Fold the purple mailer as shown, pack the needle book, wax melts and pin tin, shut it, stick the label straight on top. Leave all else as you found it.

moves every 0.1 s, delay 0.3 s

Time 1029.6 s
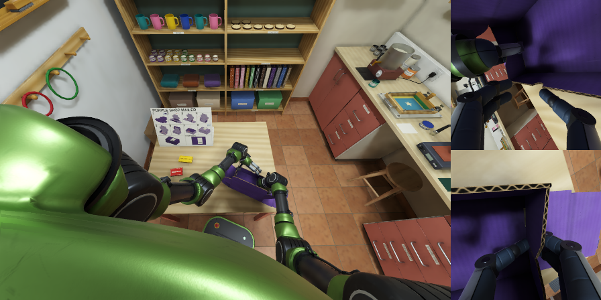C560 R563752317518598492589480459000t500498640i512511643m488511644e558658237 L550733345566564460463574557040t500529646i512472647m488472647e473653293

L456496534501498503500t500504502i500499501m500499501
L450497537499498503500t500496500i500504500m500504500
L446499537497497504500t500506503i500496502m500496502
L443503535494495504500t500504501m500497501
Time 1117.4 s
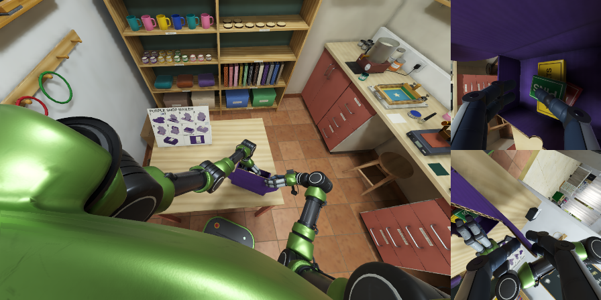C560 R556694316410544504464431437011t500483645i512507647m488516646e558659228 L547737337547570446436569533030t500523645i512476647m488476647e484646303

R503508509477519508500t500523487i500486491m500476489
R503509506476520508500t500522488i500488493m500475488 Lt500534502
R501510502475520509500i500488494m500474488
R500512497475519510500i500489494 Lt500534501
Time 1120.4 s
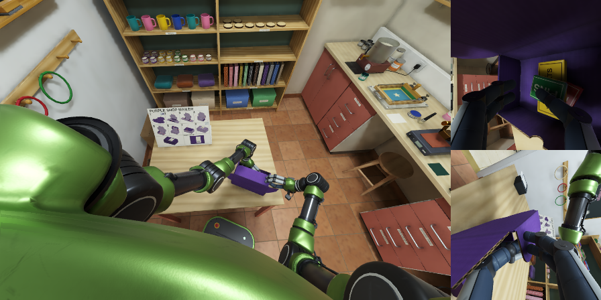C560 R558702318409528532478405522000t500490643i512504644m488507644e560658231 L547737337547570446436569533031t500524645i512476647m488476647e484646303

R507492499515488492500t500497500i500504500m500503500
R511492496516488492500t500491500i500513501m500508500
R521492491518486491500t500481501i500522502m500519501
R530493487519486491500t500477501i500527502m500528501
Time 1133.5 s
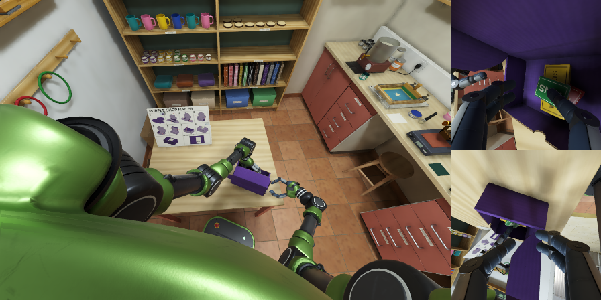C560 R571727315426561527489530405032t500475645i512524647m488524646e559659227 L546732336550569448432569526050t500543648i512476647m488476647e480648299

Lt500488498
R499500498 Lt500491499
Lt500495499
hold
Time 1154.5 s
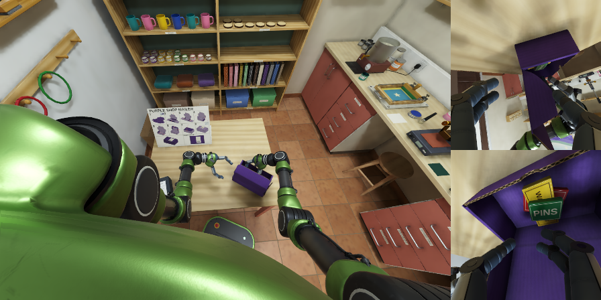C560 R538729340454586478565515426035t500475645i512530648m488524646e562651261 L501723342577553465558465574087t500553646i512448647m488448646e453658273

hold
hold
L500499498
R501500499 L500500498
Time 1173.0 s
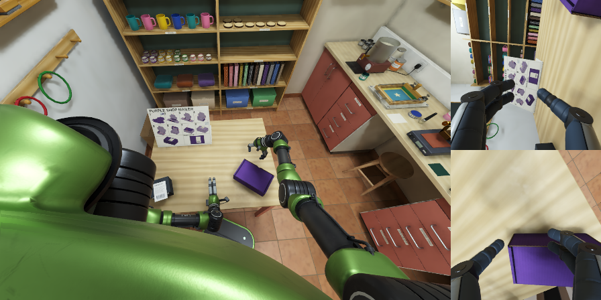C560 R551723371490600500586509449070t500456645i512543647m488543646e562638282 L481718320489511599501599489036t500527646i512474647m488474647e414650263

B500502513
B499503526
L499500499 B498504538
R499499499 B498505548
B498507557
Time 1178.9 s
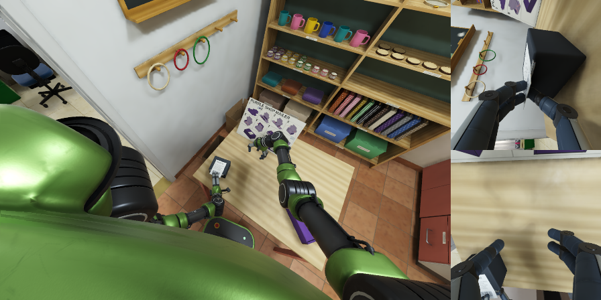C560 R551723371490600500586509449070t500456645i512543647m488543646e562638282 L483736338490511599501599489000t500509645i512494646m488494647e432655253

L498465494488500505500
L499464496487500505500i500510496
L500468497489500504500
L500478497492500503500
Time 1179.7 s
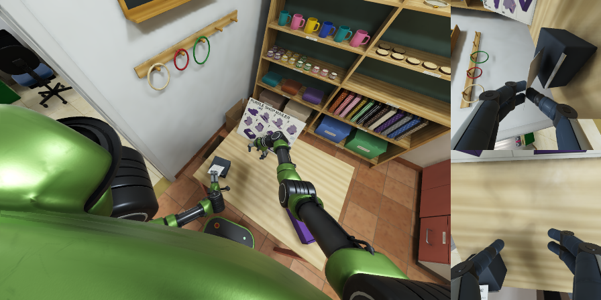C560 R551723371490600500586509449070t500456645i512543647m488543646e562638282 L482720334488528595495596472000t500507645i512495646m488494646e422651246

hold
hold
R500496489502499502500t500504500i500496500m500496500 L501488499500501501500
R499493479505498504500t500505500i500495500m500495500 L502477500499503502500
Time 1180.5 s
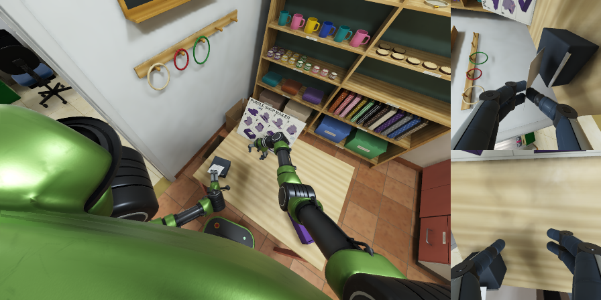C560 R551723369488599502586511450065t500458645i512541647m488540646e562641277 L482716334489529595493595470000t500507645i512495646m488494646e421651245

R497489463508495507500t500505500i500495500m500495500 L533484516480545526500
R495490464508496507500t500505500i500495500m500495500 L533486516479550526500
R492490465508496507500t500505500i500495500m500495500 L530488514478552525500
R490490467508496506500t500505500i500495500m500495500 L528489513478553523500
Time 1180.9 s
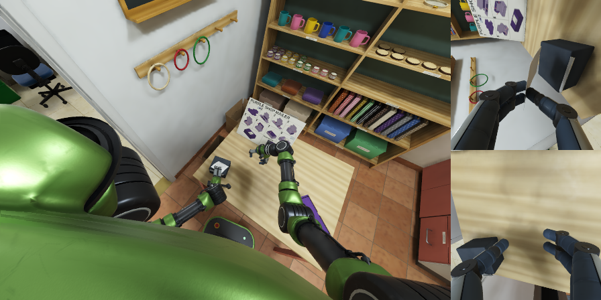C560 R550719357480597511587522457053t500465645i512535647m488534646e562652258 L490708338511544589463585463000t500507645i512495646m488494646e426652242

R488489468507496506500t500505500i500495500m500495500 L525489511478555520500
R485489470507495506500t500505500i500495500m500495500 L523490510478556516500
R482490472507495506500t500505500i500495500m500495500 L521489510478557512500
R480490474507496506500t500505500i500495500m500495500 L519489510479558509500
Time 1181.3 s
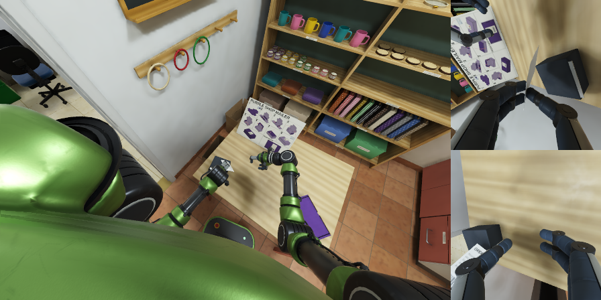C560 R547716348474595518587531463043t500470646i512530647m488529646e560656247 L499706342537567565428565474000t500507645i512495646m488494646e436655244

R477490476507496506500t500505500i500495500m500495500 L516488511480559505500
R474490477507496506500t500505500i500495500m500495500 L515487511482559501500
R472490477506496506500t500505500i500495500m500495500 L513486512483559496500
R471490478506497506500t500505500i500495500m500495500 L512486513484559492500
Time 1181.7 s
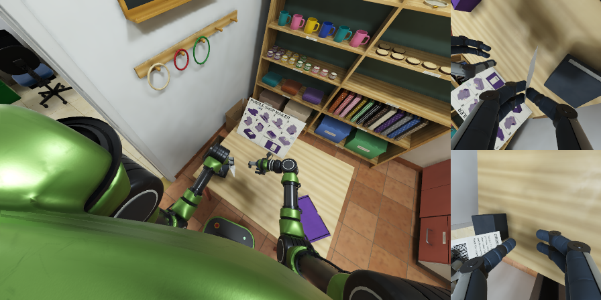C560 R542713339467591524587539470031t500476646i512524647m488524646e558658236 L507703345551584518414550511000t500507645i512495646m488494646e450658259

R471490478506497506500t500505500i500495500m500495500 L511486514485559488500
R471490479506496505500t500505500i500495500m500495500 L511486515486558484500
R472490480507496505500t500505500i500495500m500495500 L511486516487556481500
R474491481506497505500t500505500i500495500m500495500 L511487516488553479500
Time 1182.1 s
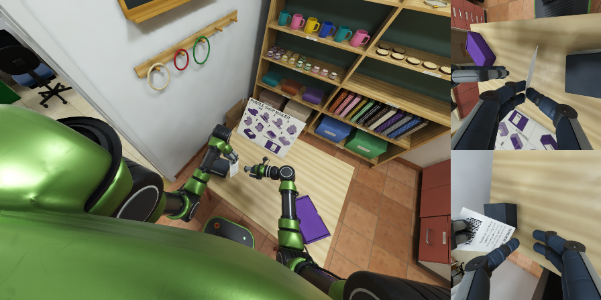C560 R532709331459587529585548477018t500482645i512518647m488517646e556659224 L513699348546580461442560554000t500507645i512495646m488494646e462656285

R482494486t500505500i500495500m500495500 L510489514490544480500
Rt500505500i500495500m500495500 L508491510493534483500
R496499496501499501500t500505500i500495500m500495500 L505494506496521489500
Rt500504500i500495500m500495500 L502497502498511494500
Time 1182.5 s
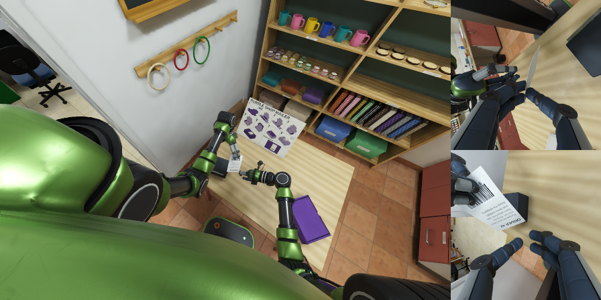C560 R524706325455583533583553483008t500488646i512513647m488512647e555659218 L516695351528565430488575565000t500507645i512495646m488494646e468651300

Rt500503499i500497499m500498499
Rt500512494i500491496m500491496
R500499499t500521488i500483492m500484492
Rt500526483i500479489m500479489
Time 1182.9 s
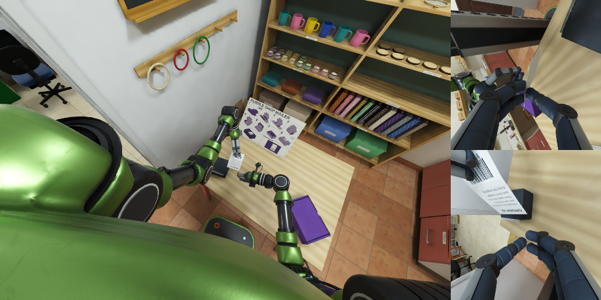C560 R522706324453581534582554485000t500493646i512507647m488507647e555658216 L517693354514557419518579559000t500507645i512495646m488494646e472645309

Rt500518489i500485492m500485492
Rt500511494i500490495m500490495 B500500495
Rt500503498i500496498m500496498 L500499499 B501500486
Rt500497501i500501500m500501500 B501499476
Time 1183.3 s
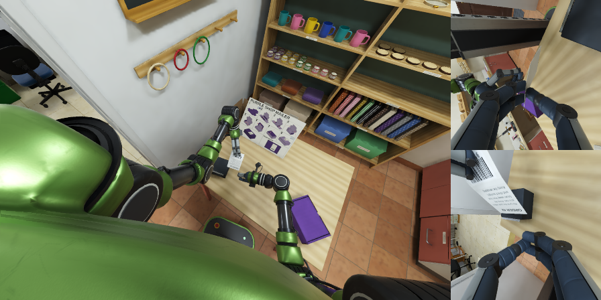C560 R522706324453581534582555485000t500501642i512502645m488502645e555658216 L517693354514556419519579558000t500507645i512495646m488494646e472645310

Rt500496501i500502501m500502501 B501499467
Ri500502501m500502501 B501498458
B502498450
B503498442
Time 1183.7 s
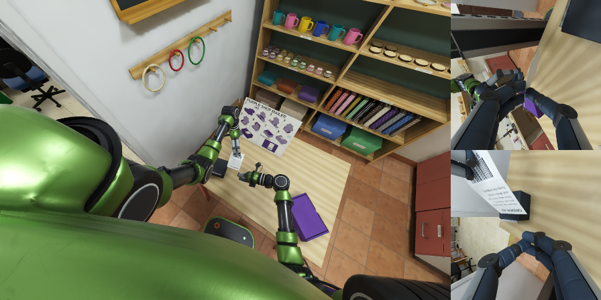C560 R522706324453581534583554485000t500498643i512503645m488504645e555658215 L518693354514556419519579558000t500507645i512495646m488494646e474645310

B503498436
B502498430
B502497426
B503497423
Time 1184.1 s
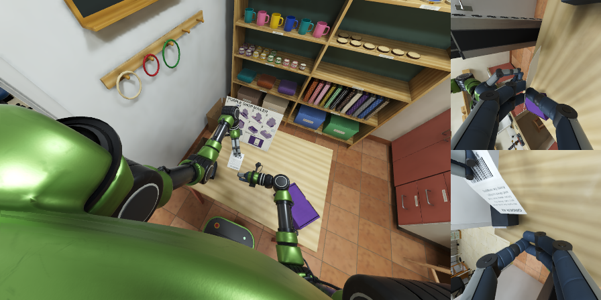C560 R522706324453581534582555485000t500497643i512504646m488504646e555658217 L517693354514557419519579558000t500507645i512495646m488494646e472645310

B503497421
Ri500502500 B503497420
B503497420
Rm500502500 B503498422
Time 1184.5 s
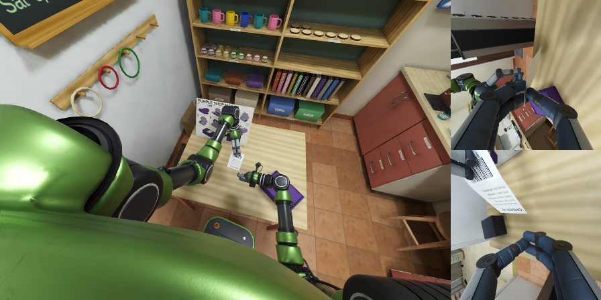C560 R522706324453581534582555485000t500497643i512504646m488504646e555658216 L518693354514556419519579558000t500507645i512495646m488494646e473645309

Rt500498501 B503498425
B503498430
B502498435
B502498442
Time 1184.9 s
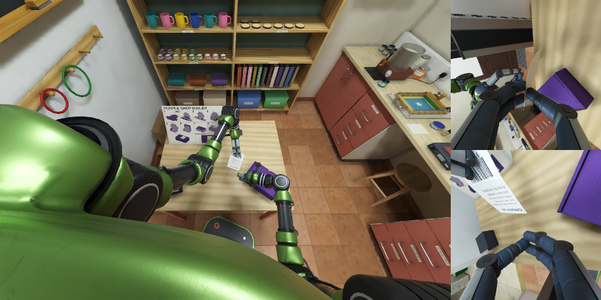C560 R522706324452581534582555485000t500497643i512505646m488504646e555658215 L517693354514556419519579558000t500507645i512495646m488494646e475645310

B502498449
B502498457
B501499465
Ri500499500m500499500 B501499475
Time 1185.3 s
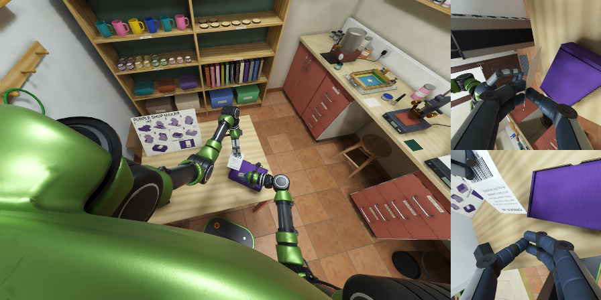C560 R522706324452581534582555485000t500497643i512506646m488506646e555658216 L517693354514556419519579558000t500507645i512495646m488494646e472645309

B501499485
Rt500500501
Rt500501500
hold
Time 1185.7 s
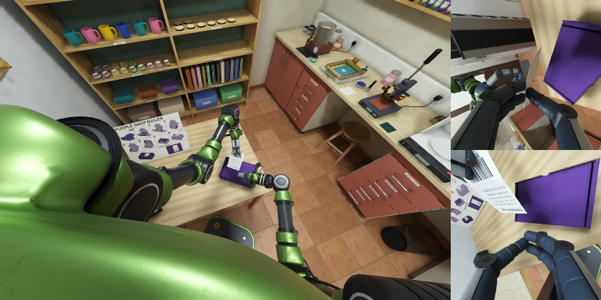C560 R522706324452581534582555485000t500496643i512506646m488506646e555658216 L517693354514557419519579558000t500507645i512495646m488494646e472645309

Ri500499500m500499500
hold
hold
R500500499 L500500499
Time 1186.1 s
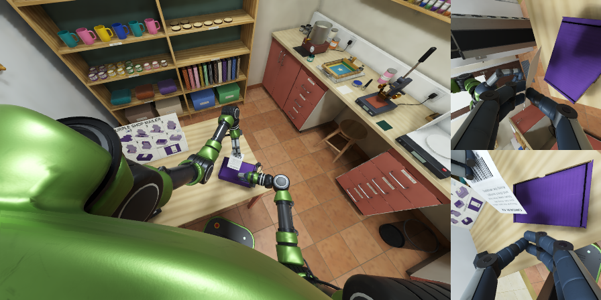C560 R522706324453581534582555485000t500496644i512505646m488506646e555658216 L517693354514557419519579558000t500507645i512495646m488494646e472645309

R500505499m500498500e500506501 L500505499e501505501
R500513499t500501500i500498500e500514501 L500513499e501513501
R500523499e500522501 L500523499e501521501
R500530499i500498499e500526502 L500530499e501525501
R500532499e500528502 L500532499i500510495e500527501
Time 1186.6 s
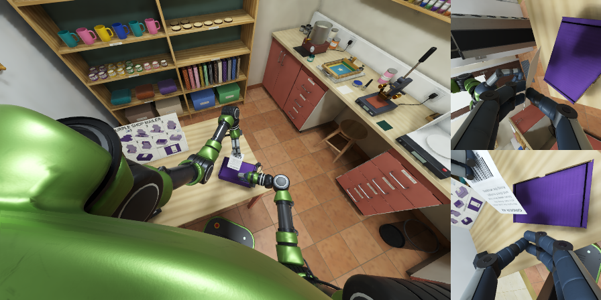C560 R522706324453581534582555485000t500496644i512505646m488505646e555658217 L517693354514557419519579558000t500507645i512495646m488494646e472645310

R500531499e500528502 L499531499e500527501
R500526499e500528501 L499526499e500527501
R499518499e500525500 L499517499e500524501
hold
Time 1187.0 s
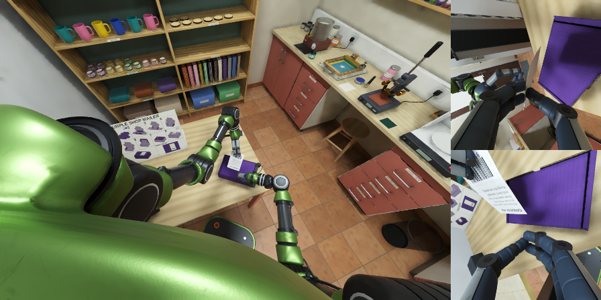C560 R522707324452581534582555485000t500496644i512505646m488505647e555657217 L518694354514556419519579558000t500507645i512495646m488494646e472644310

hold
hold
R500500499
hold
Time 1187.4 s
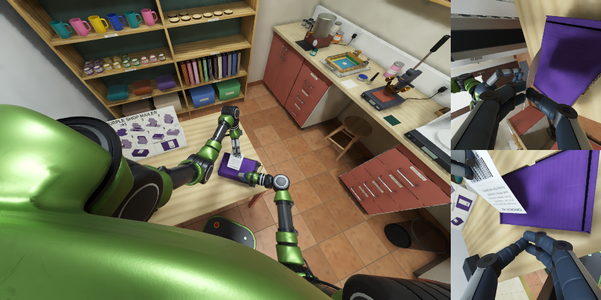C560 R522706324453581534582555485000t500496644i512505646m488505647e555658216 L517693354514557419519579558000t500507645i512495646m488494646e472645309

hold
L500509499501499499500
L500519500503498498500
L499529500504497497500
R499500500 L499532500505497496500
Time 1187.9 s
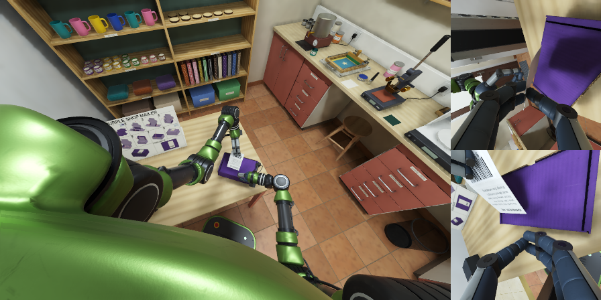C560 R522706324453581534582555485000t500496644i512505646m488505647e555658216 L517693354514557419519579558000t500507645i512495646m488494646e472645310

R496503505 L500530501505497496500
R493506512 L500526502505498497500
R490509518 L501521502506499498500
R488510522 L501518503506499498500
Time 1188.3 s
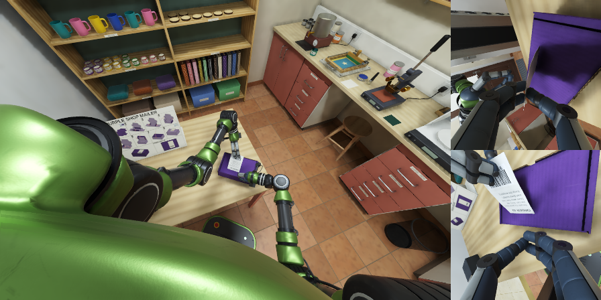C560 R522706324453581534582555485000t500496644i512505646m488505647e555658217 L517702355518559421520576562000t500507645i512495646m488494646e471646308

R488510522 L501516503506499498500
R489509519 L501515503506500498500
R492506513
R496503507 L500505500503500499500
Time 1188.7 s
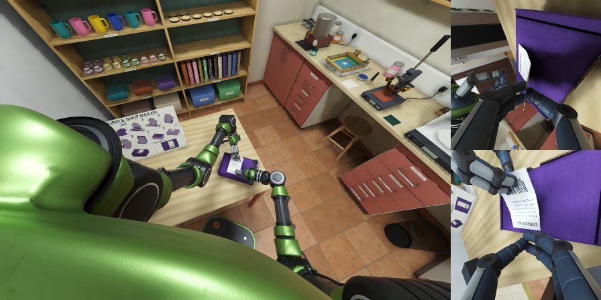C560 R518709331452581534582555485000t500496644i512505646m488505647e556659224 L518709356521563426522571567000t500507645i512495646m488494646e470647306

hold
L500500499
hold
hold
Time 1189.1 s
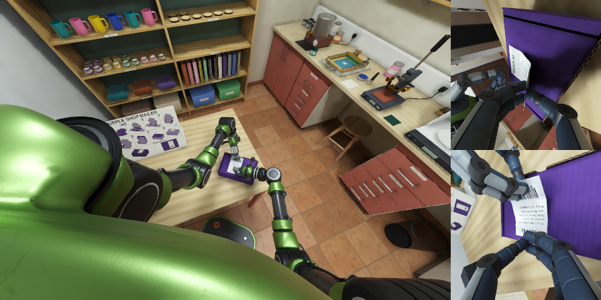C560 R516711334453581534582555485000t500496644i512505646m488505647e556659227 L518712357522566428523568569000t500507645i512495646m488494646e470648305

R497503506500499500500 L501499501
R494506513 L501499502
R492508517
R493509515
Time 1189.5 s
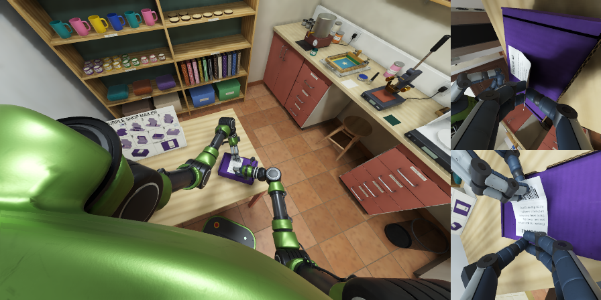C560 R516711334453581534582555485000t500496644i512505646m488505647e556659228 L518712357522566428522568570000t500507645i512495646m488494646e470648305

R495511511
R498513506
R499514503 L500499499
R500514501
